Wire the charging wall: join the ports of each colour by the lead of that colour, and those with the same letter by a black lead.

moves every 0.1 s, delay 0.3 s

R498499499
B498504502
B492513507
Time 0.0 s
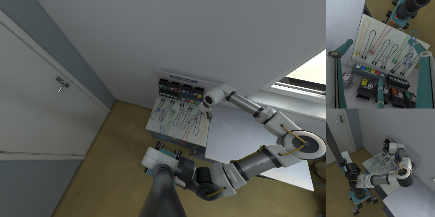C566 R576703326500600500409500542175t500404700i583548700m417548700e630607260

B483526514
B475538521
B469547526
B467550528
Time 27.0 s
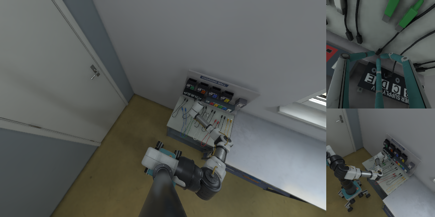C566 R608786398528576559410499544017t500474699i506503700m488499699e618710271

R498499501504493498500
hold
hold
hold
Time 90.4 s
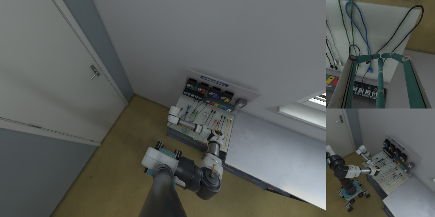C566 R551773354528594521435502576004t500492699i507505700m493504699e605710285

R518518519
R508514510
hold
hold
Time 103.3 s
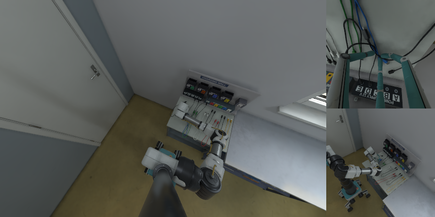C566 R572782372531592525436500577016t500473699i506504702m492503700e609706284

hold
R501499506500495500500
R503500512500491500500
R506500518500487500500
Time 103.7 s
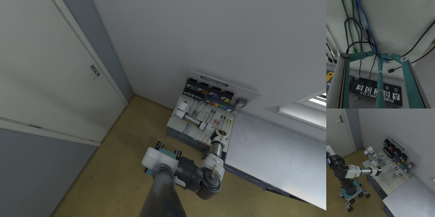C566 R572782372531592525437500577016t500473699i506504702m492503700e609706285

R506500519500486500500
R507499520500486500500
R506499519500486500500
R506499518500487500500
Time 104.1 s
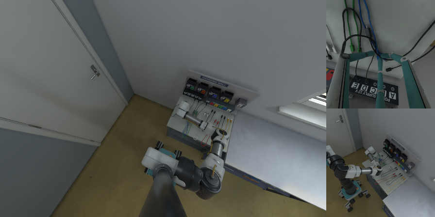C566 R574782377527592529427500569016t500473699i506504702m492503700e610704285

R505499515500489500500
R503499510501493500500
R501499505
hold
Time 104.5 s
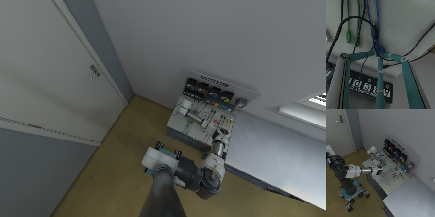C566 R575782383523592532418500558016t500473699i506504702m492503700e611702286

hold
hold
hold
R498490501
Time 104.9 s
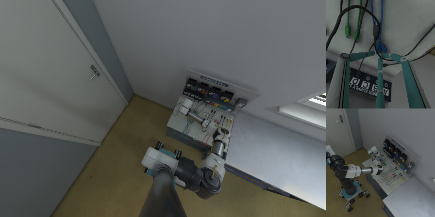C566 R576782385521592534416500554016t500473699i506504702m492503700e612701286

R497480502
R496471504500499500500e504485507
R494470504499497500500
R489473504498491500500
R482479502496485501500
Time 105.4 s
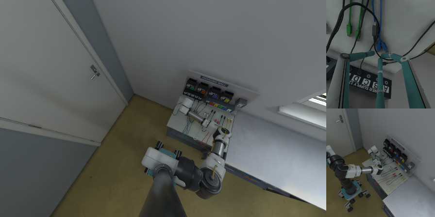C566 R576778386521592534416499554016t500473699i506504702m492503700e612699287

R477485500495481501500
R475489500494479502500
R475491499494479502500
R475491500494479502500
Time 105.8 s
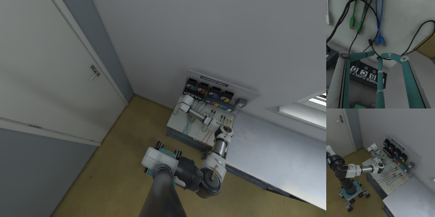C566 R572771387517593533410500544016t500473699i506504702m492503700e613695289

R478493499495481502500
R482493500496484501500
R488496499498490501500
hold
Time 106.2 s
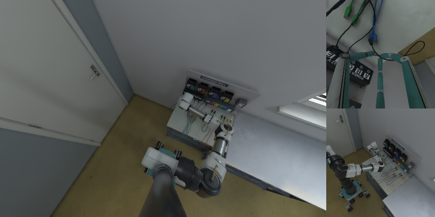C566 R562768387506595529402501518016t500473699i506504702m492503700e612690292

hold
hold
hold
hold
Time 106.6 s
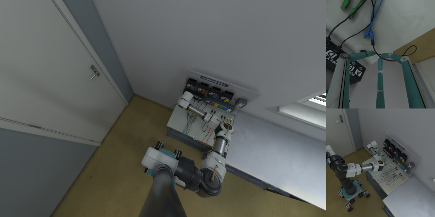C566 R559767386502596528400500509016t500473699i506504702m492503700e612689293

hold
hold
R500492496499494499500
R501486493498488499500
R502479489497482499500
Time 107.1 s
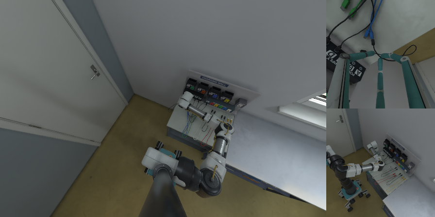C566 R559767386502596528400500509016t500473699i506504702m492503700e612689293

R502477487496480499500
R502477487496479499500
R502476487496479499500
R502476487496478499500e512479497
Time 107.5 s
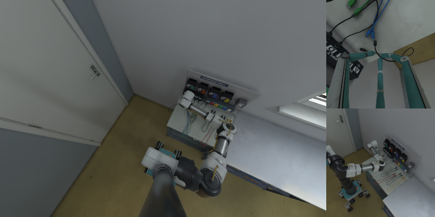C566 R560763384499597526400501495016t500473699i506504701m492503700e614687292

R502476487496478499500e511479498
R502478487496478499500e509482498
R502481487496479499500e508484498
R501488486496479499500
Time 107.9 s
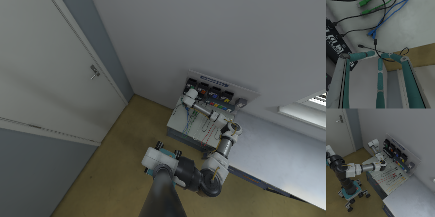C566 R560755379495598521405501470016t500473699i506504701m492503700e619680291

R499495485497478498500
R497502484497478498500
R497503484498478498500
R497504484498479498500
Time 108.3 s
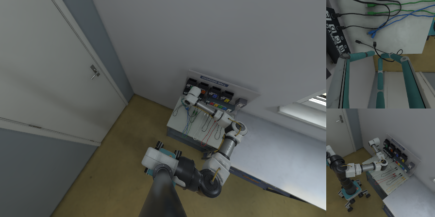C566 R561750374491599515415501447016t500473699i506504701m492503700e622674290

R498505483498479497500
R497505483498478497500
R497505484497479497500
R497504486498481498500
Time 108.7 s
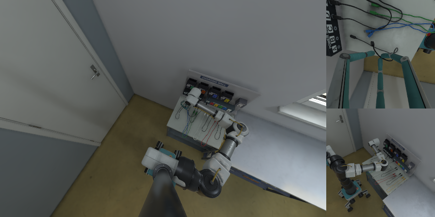C566 R560751369491599510432501427016t500473699i506504701m492503700e623673289

R498503488498485498500
R498502492499490499500
hold
hold
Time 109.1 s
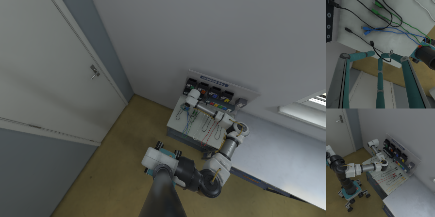C566 R560753363492600505454500411015t500473699i506504701m492503700e624673288

hold
hold
hold
hold
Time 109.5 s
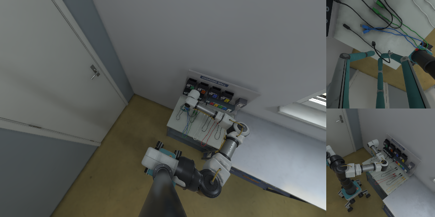C566 R560754362492600504457500409015t500473699i506504701m492503700e624673288

hold
hold
R499509501
R500520502
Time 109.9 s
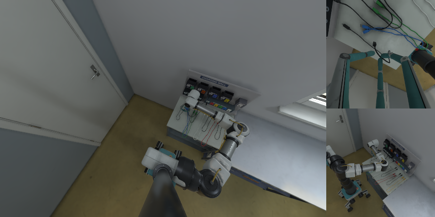C566 R560754362492600504457500410015t500473699i506504701m492503700e624673288

R500531502
R500534501
R498535496500499500500e497516497
R496533492e498514496
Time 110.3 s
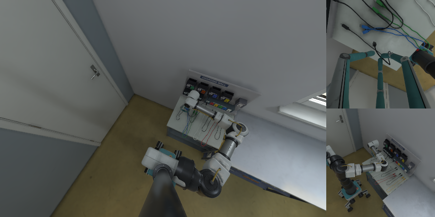C566 R560759362492600504457500410015t500473699i506504701m492503700e623676289

R494531487500498500500
R494529486
R493529484500498500500
R493527485
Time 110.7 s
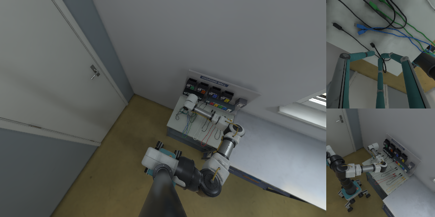C566 R560770361492600503458500409015t500473699i506504701m492503700e622680288

R493525484
R492521484
R492518483
R492516483
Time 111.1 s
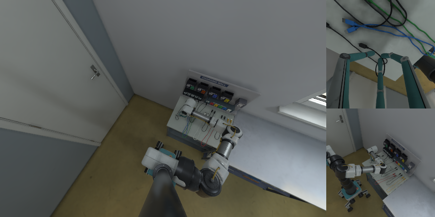C566 R557781355492600503460499408015t500473699i506504701m492503700e621687286

R493515484
R494513486
R495508491
hold
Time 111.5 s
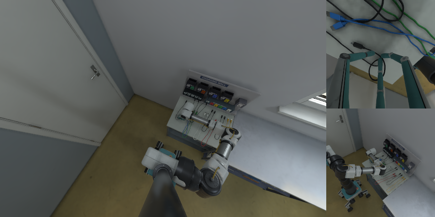C566 R555787351492600503460500408015t500473699i506504701m492503700e622690284

hold
hold
hold
Ri503502498m497503499
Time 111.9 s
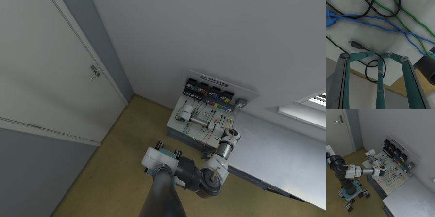C566 R554790348492600503460500408015t500473699i506504701m492503700e622692282

Ri505503498
Rm497503500
R499499499
hold
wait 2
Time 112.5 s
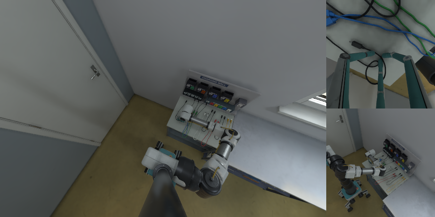C566 R554790348492600503460500408022t500473699i511507699m489506699e622692282

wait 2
R499488500
R499477500501501500500
R500472502501506500500
R501475504502512501500
R502481506502518502500
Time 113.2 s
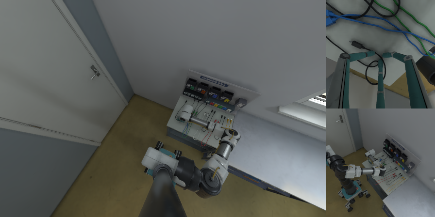C566 R554788348492600503460500408022t500473699i511507699m489506700e622691282

R502485506502521503500
R502487507503522503500
R502488507503522503500
R502488507503522502500
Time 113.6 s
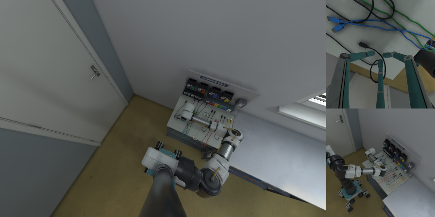C566 R555781349491599506450501414022t500473699i511507699m489506699e624689281

R503489507502522502500
R503489507502522502500e504500495
R502488507503521503500
R502489507503519502500
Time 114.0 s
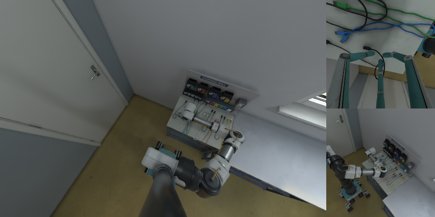C566 R556777352490599512429501430022t500473699i511507699m489506700e626690279

R501491505502516502500
R500494504501511501500
hold
R499498500
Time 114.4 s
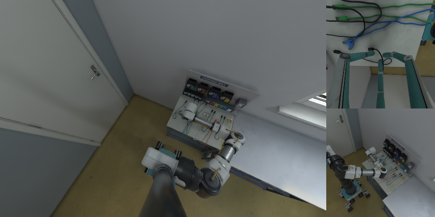C566 R557773355491598518412500452022t500473699i511507699m489506700e627691277

hold
hold
R498492501500506500500
R498484503500512500500
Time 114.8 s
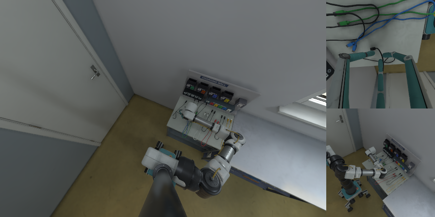C566 R558772356491598519409500458022t500473699i511507699m489506700e627691277

R497476505500517500500
R497473506500519500500
R497471507500521500500
R497472507500521500500
R498475506500519499500
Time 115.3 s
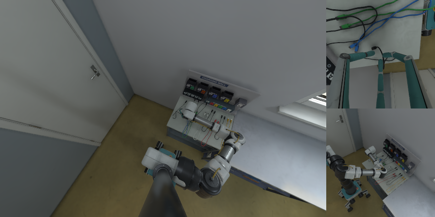C566 R557767357494598520404500471022t500473699i511507699m489506700e626690278

R498480504500515499500
R499487503
R499493501500504500500
hold
